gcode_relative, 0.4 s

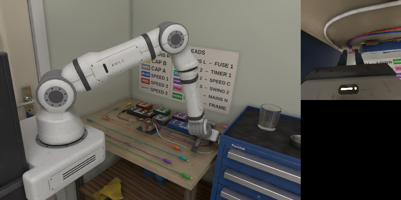R 629 -328 29, 81 -1 -59, 2 100 1, 23. Base. Camera -375 -642 602, 78 52 -36, 56 -82 3

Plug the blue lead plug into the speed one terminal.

G91 G1 X1.1 Y-0.4 Z-7.6
